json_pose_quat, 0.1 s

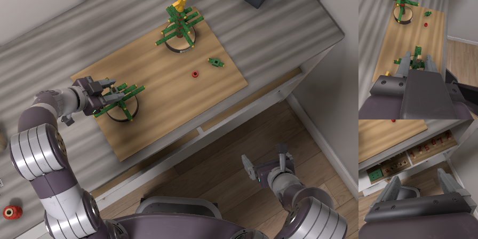R 332 -227 971, 56 21 -80, 35 -94 0, 94. L 488 211 1010, 43 -59 -68, -81 -59 1, 38. Base. Camera 148 8 2163, 22 1 -97, 7 -100 1
{"right": {"position": [0.332, -0.227, 0.971], "rotation": [0.054, -0.934, -0.169, -0.309], "gripper": 0.094}, "left": {"position": [0.488, 0.211, 1.010], "rotation": [0.183, 0.819, -0.415, 0.353], "gripper": 0.038}, "base": [0.000, 0.000, 0.000]}

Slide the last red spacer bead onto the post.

{"right": {"position": [0.332, -0.228, 0.971]}, "left": {"position": [0.494, 0.205, 1.020], "rotation": [0.180, 0.821, -0.410, 0.354]}}
